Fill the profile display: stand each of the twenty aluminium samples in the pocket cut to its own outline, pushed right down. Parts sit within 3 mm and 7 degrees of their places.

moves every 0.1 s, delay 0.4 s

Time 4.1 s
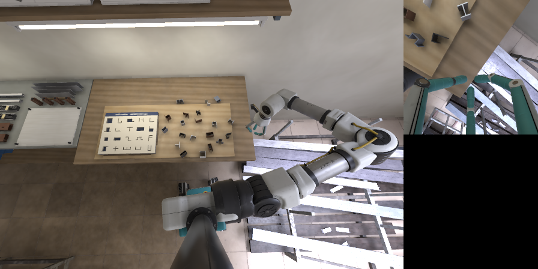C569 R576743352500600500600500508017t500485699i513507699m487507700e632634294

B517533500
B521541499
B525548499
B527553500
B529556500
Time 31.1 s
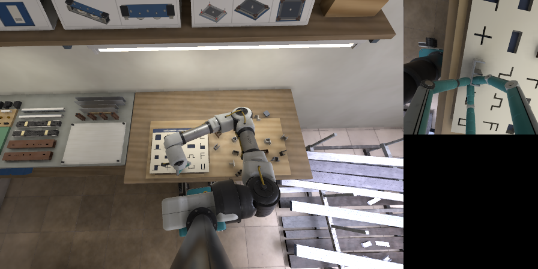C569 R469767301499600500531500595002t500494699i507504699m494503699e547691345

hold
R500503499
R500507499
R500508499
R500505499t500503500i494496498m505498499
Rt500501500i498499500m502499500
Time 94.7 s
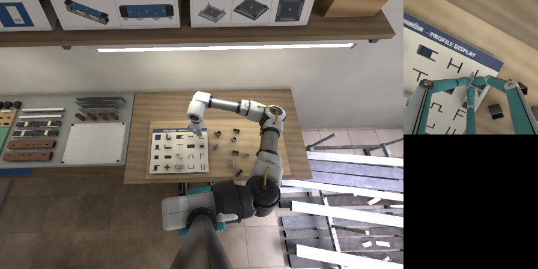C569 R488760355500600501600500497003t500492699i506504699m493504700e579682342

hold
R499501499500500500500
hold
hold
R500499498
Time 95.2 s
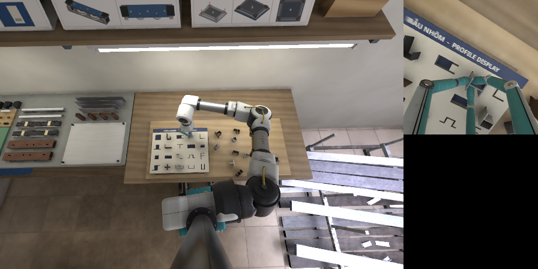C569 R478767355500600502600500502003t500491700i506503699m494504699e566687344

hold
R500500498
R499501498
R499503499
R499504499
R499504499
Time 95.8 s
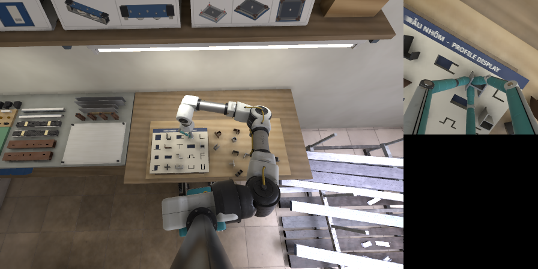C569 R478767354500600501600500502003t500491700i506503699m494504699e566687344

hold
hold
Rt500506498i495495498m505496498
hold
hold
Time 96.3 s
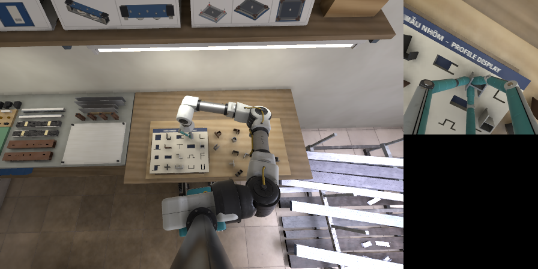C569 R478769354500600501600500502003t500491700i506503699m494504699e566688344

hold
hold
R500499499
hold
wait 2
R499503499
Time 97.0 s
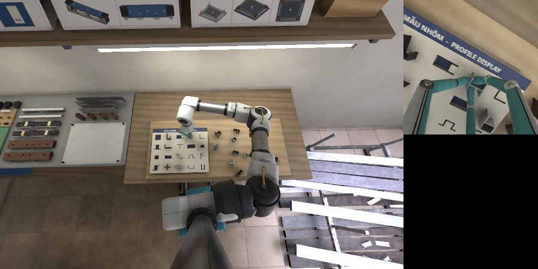C569 R478769354500600501600500502003t500491700i506503700m494504699e566688344

R499506499
R499507498
R500504499t500504498i496497498m504497498
Rt500501499i499499499m501499499
R500500499t500499500i501500500m499500500
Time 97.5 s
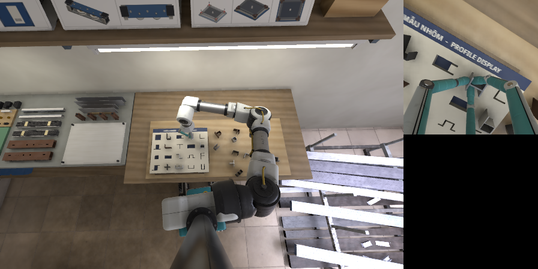C569 R478769354500600501600500502003t500491700i506503700m494504699e566688344

Rt500499500i501501500m499501500
R499500499t500498500i502501500m498501500
Rt500498500i502501500m498501500
Rt500495500i505503500m495503500
Ri505503500m495503500
hold
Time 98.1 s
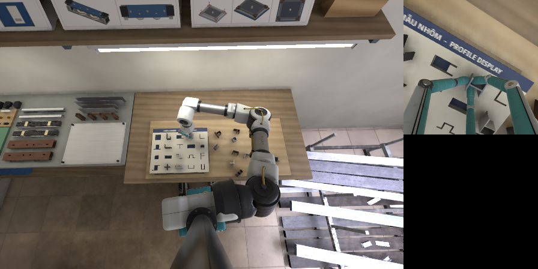C569 R478771354500600501600500502006t500489700i507504699m492504699e566689343

hold
hold
hold
R499493499
R500487499t500497500i503502500m498502500
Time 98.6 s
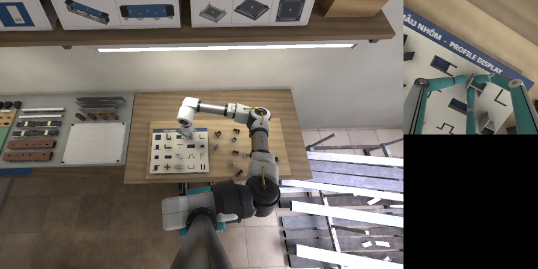C569 R478771354500600501600500502019t500484700i513507699m486508699e566689343

R501479499t500492500i507505500m493504500
R504476500499501500500t500487500i512507500m488507500
R513481504499503499500t500488500i511506500m489506500
R524488508499505499500m493504500
R538495513499509499500
R550498518499512499500
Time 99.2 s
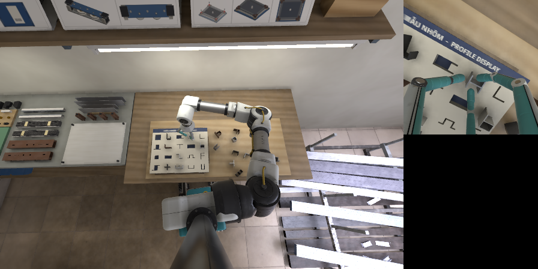C569 R478767354500600502600500502031t500478700i519511699m482511699e566687344

R559500521498514499500
R564500522498514499500
R565500523498515498500
R565499523499515498500
R565499524499515498500
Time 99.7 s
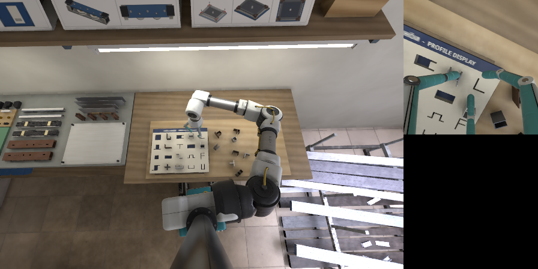C569 R493763360501600500600499491051t500468700i528516700m473516699e577684342

R566499524499515498500
R566499524499515498500
R566499523499515498500
R566500523499515498500
R566500523499515498500
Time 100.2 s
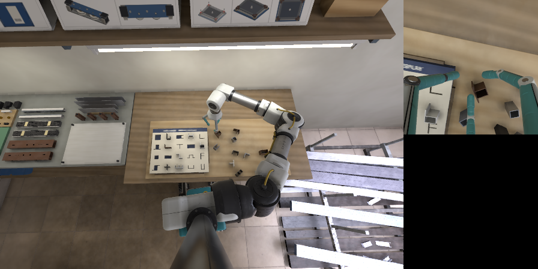C569 R521763370502600497595497469051t500468700i528516700m473516699e596680334

R565500523499515497500
R565499524499515497500
R565499523500515497500
R566499523500515498500
R566499523500515497500
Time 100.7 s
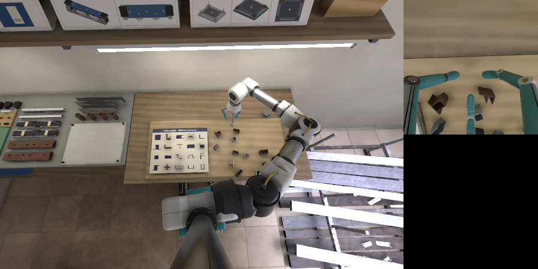C569 R549764381503600494585494448051t500468700i528516700m473516699e609677325

R566499524500515497500
R565499524500515497500
R564499523500515497500
R559499520500514497500
R552499517500512497500
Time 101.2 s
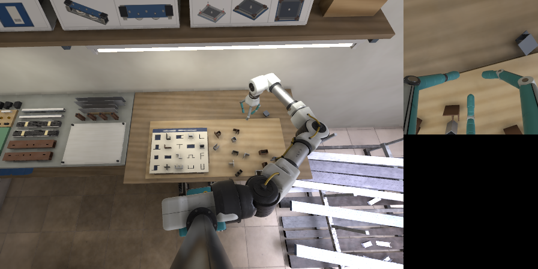C569 R578764392505600492571491431051t500468700i528516700m473516699e614674320

R539499513500509498500
R527501509500506498500
R515504504
R507507500
R501506498501501499500
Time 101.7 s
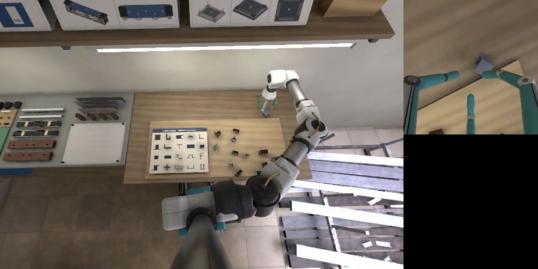C569 R604764401506599489555488417051t500468700i528516700m473516699e613673321

hold
R499500499
hold
hold
R499499499
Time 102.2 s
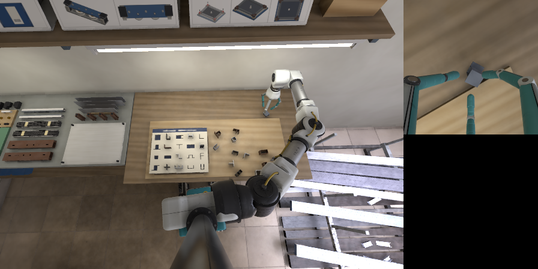C569 R609767403507599489551487415051t500468700i528516700m473516699e611674323

R499501499
R499504499
R499507498
R499510497
R500512497
R500512497
R500511498500500500500
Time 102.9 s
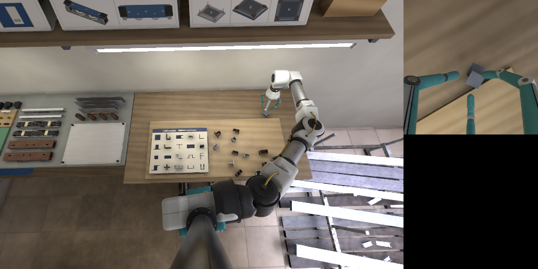C569 R610768403507599489551487415051t500468700i528516700m473516699e610675323

R500508497
R499505497
hold
hold
hold
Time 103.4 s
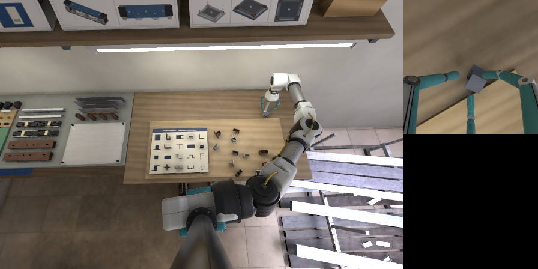C569 R610774403507599489551487415051t500468700i528516700m473516699e609677324

Rt500505500i496498500m504497500
R499498499
Rt500505500i496498500m504498500
Rt500505500i496498500m504498500
Rt500503499i496498499m504498499
Rt500504498i494497498m506497498
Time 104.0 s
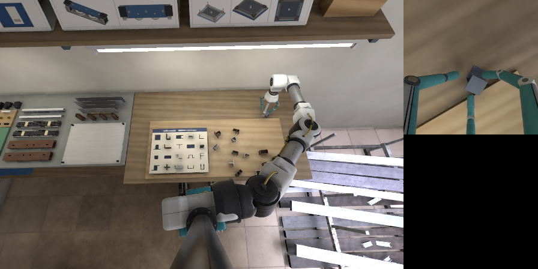C569 R610775402507599489551487415049t500469700i527515700m473515699e609678324

Rt500504499i493496498m507496498
hold
Rt500502500m507498499
hold
hold
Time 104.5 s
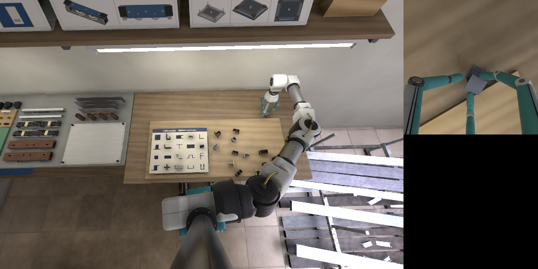C569 R610775403507599489551487415036t500477698i522512699m478512699e609678324

Rt500496502i497502501m502502501
Rm503502501
Ri496502500m503502500
Rm504501500
Rt500500499i495500499m505500499
Rm505500499
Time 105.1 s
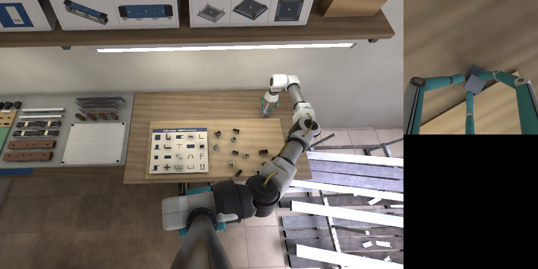C569 R610775403507599489551487415036t500478699i523511700m478511700e609678324

Ri494499499
R499497498m506500498
R499492498i494498499m506499498
R499485498i493498499m507499498
R499475498501500501500
R499473496502499503500i492498498
R499478492504498506500m508499498
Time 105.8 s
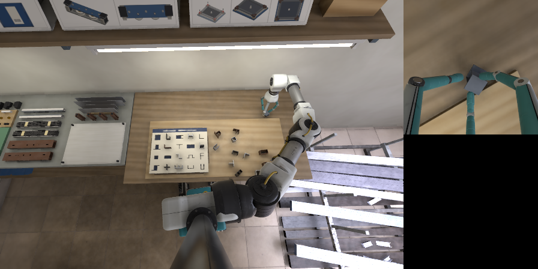C569 R610775402507599489551487415037t500477699i522513700m478513700e609678324

R499487487507496511500
R499493482510494516500i491499497m508498498
R499496478514492520500m509498498
R499497475517491523500
R499498474519491524500i491499498
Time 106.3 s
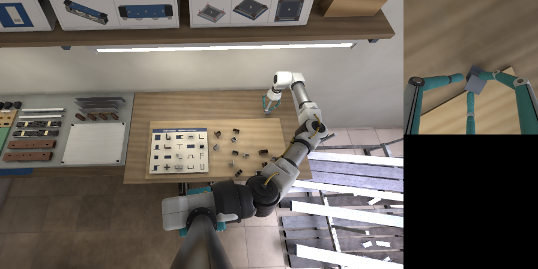C569 R610767401503600492553492415036t500477699i522512700m478512700e614674320

R498498473520491525500i490499498m510498498
R498499474521492525500
R498499474521492524500m511498498
R499500475522493523500i489498498
R499501475523494523500m511498498
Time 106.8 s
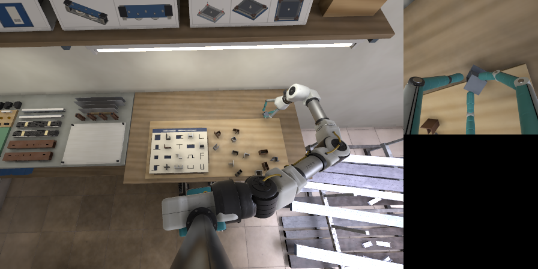C569 R607766394473595512560527425036t500477699i522512699m478512700e628673300

R499502475524494522500i488498498e506499479
R499503475524495522500m512498497
R498503476525496521500i488498497
R497503477525497521500i487498497
R497502479524498519500
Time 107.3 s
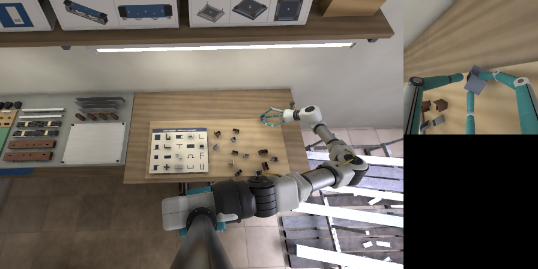C569 R603765384440573533551567446036t500477699i522512700m478512700e636669282

R497501481520498516500m513498497
R497504486516499512500i486498496
R497510490511499508500
R497515494506500505500
R498515496
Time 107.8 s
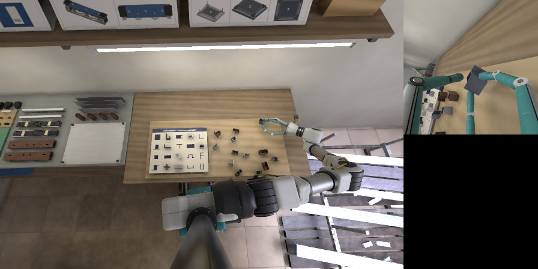C569 R601764376420537548529593477036t500477699i522512700m479512700e636674277

R498511498i486497496m514498496
Ri485497496
Rm515497496
hold
hold
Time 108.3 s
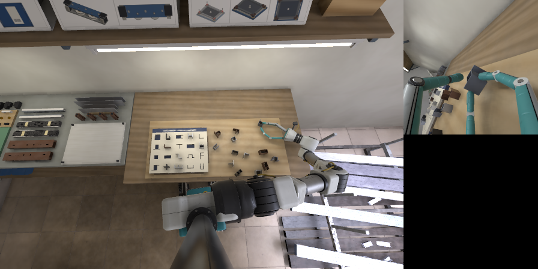C569 R601769373417522551519597489035t500477699i521512700m478512700e632688276

R499498498501500501500i484498496
R499499498501501502500m516497496
R499501498502501503500
R499502498502501504500
R499503498i483497495m517497496
R499503498
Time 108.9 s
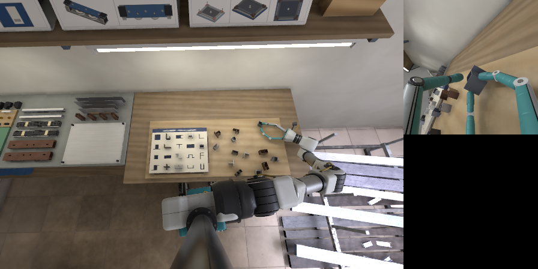C569 R601770373417522551519598489035t500477699i521512700m479512700e632690276

R499502498
R498502498t500496501i486499496m514499496
Rt500491500i492503496m509502496
Rt500492500i493503496m508503496
Ri494503497m506503497
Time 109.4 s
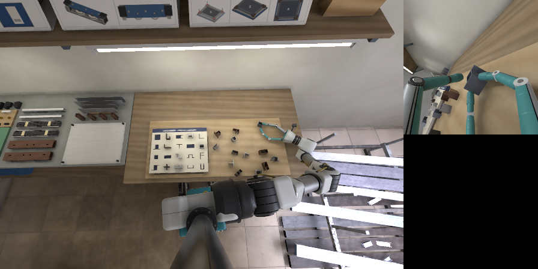C569 R601772373417517552515598491035t500477699i521512700m479512700e629694276

Ri494501498m505502498
Ri495500499m504501499
Ri497500500m503500500
Ri498500500m502500500
Ri499499500m501499500
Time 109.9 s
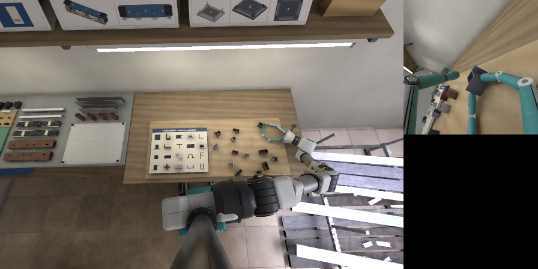C569 R601772373417517552515598491045t500468699i522516698m478516698e629695277

Ri499499500m501499500
Ri500499501m500499501
Ri501500501m499500501
Ri502500501m498500501
Ri503500500m497500500
Ri503500500m497500500
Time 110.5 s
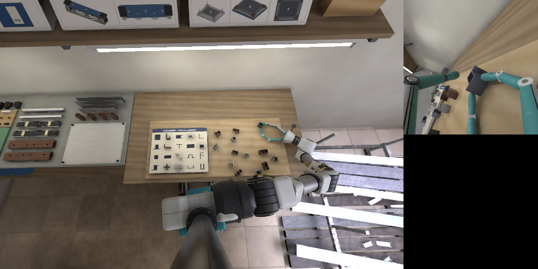C569 R601772373417517552515598491046t500468699i523516698m477516698e629695276

R499497498m497500500
Ri501500500
Ri501500500
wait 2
R502495496
R507492493
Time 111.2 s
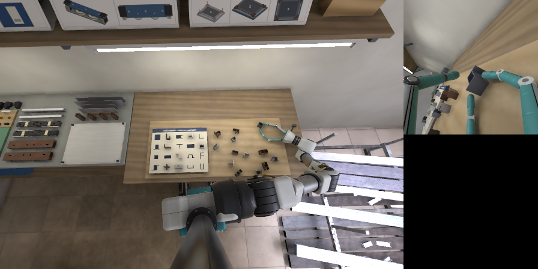C569 R601772373417517552515598491051t500468699i527516699m473516699e629695276

R514486488
R518481486t500502500i498499500m502499500
R516480488498500497500t500505500i496498500m504498500
R509482493496500493500
R500485498493500488500t500505500i496498500m504498500
R493488502490500484500t500501500i499499500m501499500
R490489505487500479500t500505499i494496499m506497499
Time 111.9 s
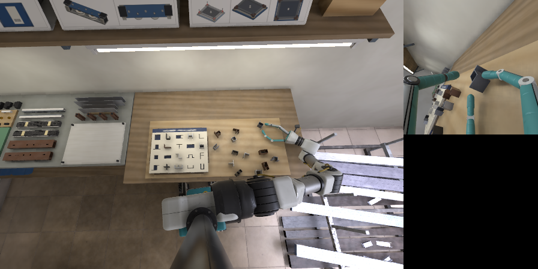C569 R605769370417517552515598491050t500469699i527516699m473516699e631692275

R488489507486500477500t500501500i500499500m501500500
R487489507485500475500t500504499i495497499m505497499
R486489507484499475500t500499501i501501501m499500501
R486488507484499475500
R486489508485499475500
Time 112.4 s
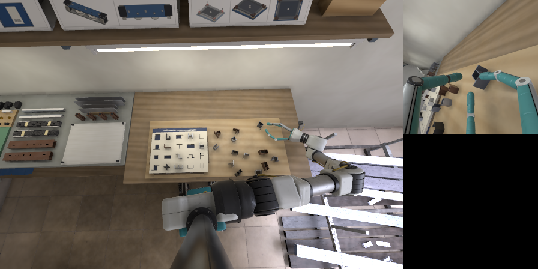C569 R606765370422538549532593480037t500475699i522513699m478513699e638671274

R487490508486500477500
R487492507487500478500
R489493506487500480500
R491495505487500480500
R493495506487500479500
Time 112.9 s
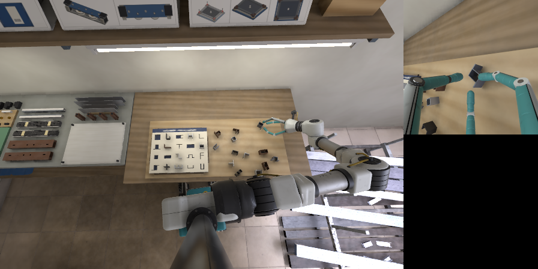C569 R602763372442573536562568462035t500476700i521512700m479512700e639652276

R492496507486500477500
R490495509486500476500
R489494509486500477500
R490495508488500480500
R492501505491500486500
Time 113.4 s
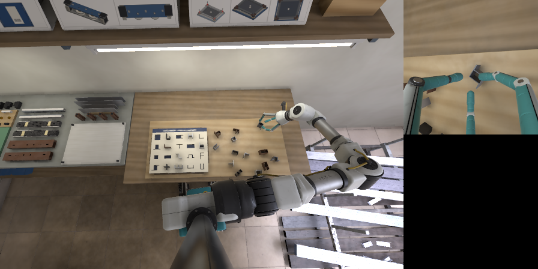C569 R598762374467592520579539452036t500476700i521512700m479512700e638661278

R494509502494500491500
R496513500497500495500
R498512499
R499508498
hold
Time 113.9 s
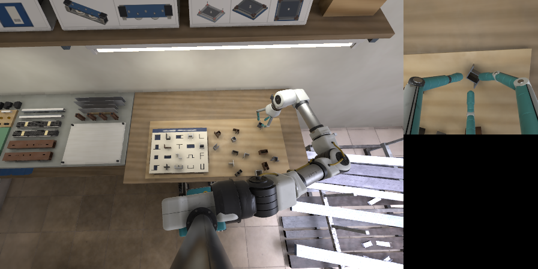C569 R597761377496600503585505448036t500476700i521512700m479512700e631681291

hold
hold
hold
hold
hold
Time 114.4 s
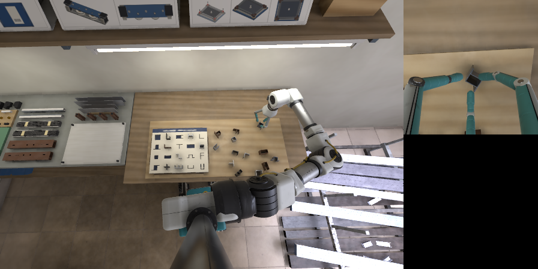C569 R597766377500600500586500448036t500476700i521512700m479512700e628684294

R499499499
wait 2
R499502500
R498506500
R498511500
R498514499
R499512499
R499509499
R499504499
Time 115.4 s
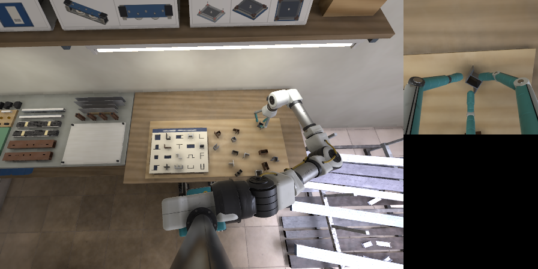C569 R597768377500600500586500448036t500476700i521512700m479512700e628685294

hold
hold
Rt500504500i498498500m503499500
Rt500506500i496497500m504498500
Rt500506500i496497500m504497500
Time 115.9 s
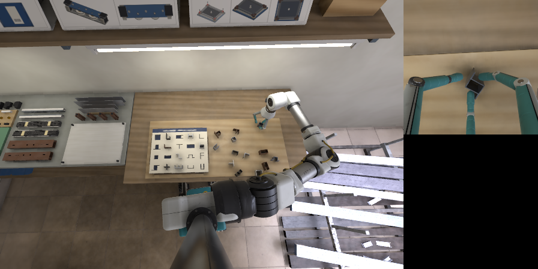C569 R597773377500600500586500448036t500476700i521512700m479512700e627687294

Rt500506500i495498500m504497500
Rt500506500i495498500m504497500
Rt500506500i499500500m501500500
Rt500506500
Rt500502499i496498499m504499499
Rt500503498i490495497m510495497
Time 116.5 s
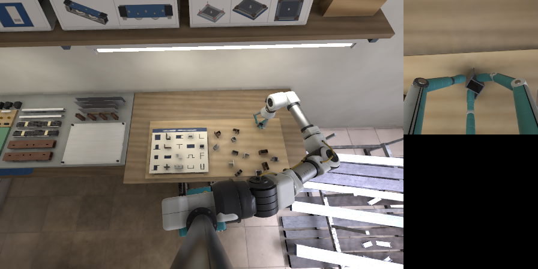C569 R597773377500600500586500448024t500483700i517509700m483509700e627687294

hold
Rt500503499
Ri492498498m508497498
hold
hold
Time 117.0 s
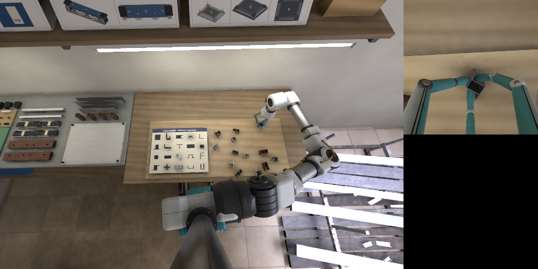C569 R597773377500600500586500448018t500489699i516508700m484508700e627687294

R498490498
R495480497500501500500
R485466493500503500500
R472460488500505500500
R455466481500507500500
R442478475500509500500
R433490471499511500500t500502499i491498497m509498497
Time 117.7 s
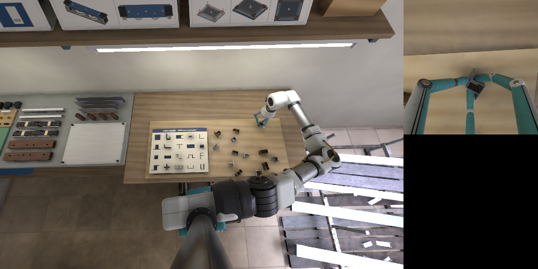C569 R596769377500600500585500448018t500490699i515508700m484508700e627686294

R430496470499512500500
R429498470499512500500
R429499470500511500500
R428499469500511501500e473531517
R428499469499512501500i491499498e469534518
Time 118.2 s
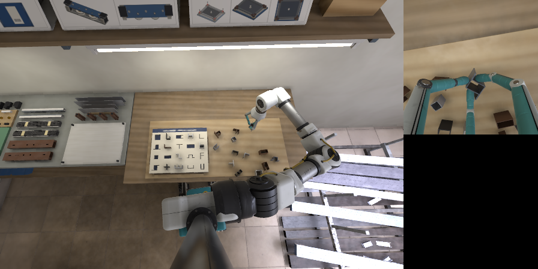C569 R574759368500600500578500437017t500490699i515508700m484508700e627685295

R428499469499512501500t500501500e466531521
R428498470499512500500e467516530
R429498470500512500500e467506535
R429499470500512500500e464501538
R429499469499511501500i491498497m509499497e460498540
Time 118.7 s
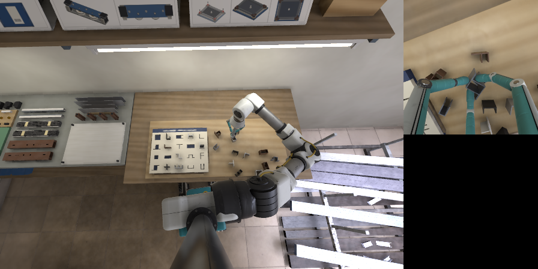C569 R544759355500600500566500425018t500490699i515509700m484508700e617698303

R429499469499511501500e455495541
R429499469499512501500e449493541
R429499469500512500500e444493539
R429499469500512500500e439495535
R429499469500512500500e435496530
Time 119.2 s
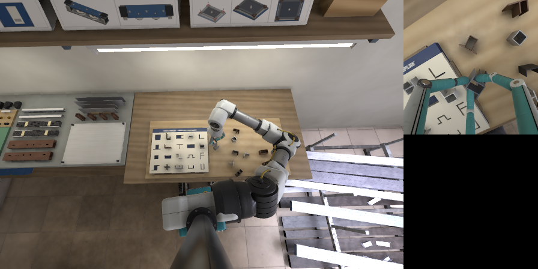C569 R514759342500600499552500415018t500489699i515509700m484508699e600703318

R429499469499512501500e433492527
R429499469500512501500e430495520
R429499469500511501500e429496514
R430499469500511501500e427494508
R430499469500512501500e428496501
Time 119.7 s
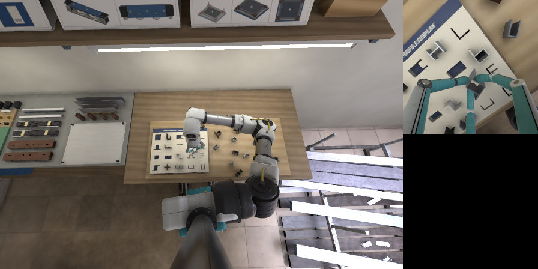C569 R484759329500600499536499407018t500489699i515509700m484508699e574701335

R430499470500512501500e428500494
R430499469500512501500e429505486
R432501470500511501500
R442508474500509501500
R455516480500507501500
